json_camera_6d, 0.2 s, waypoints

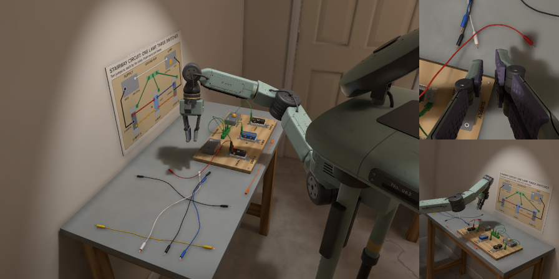R -68 -11 1268, -1 95 32, -99 -6 14, 15. Base. Camera 823, -2 -84 -54
{"arm": {"position": [-0.068, -0.011, 1.268], "rotation": [-0.151, 0.313, -0.938, -0.988, -0.060, 0.139], "gripper": 0.015}, "base": [0.000, 0.000, 0.000]}

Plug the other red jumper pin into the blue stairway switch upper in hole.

{"arm": {"position": [-0.094, 0.009, 1.274], "rotation": [0.075, 0.377, -0.923, -0.997, 0.058, -0.057], "gripper": 0.015}, "base": [0.000, 0.000, 0.000]}
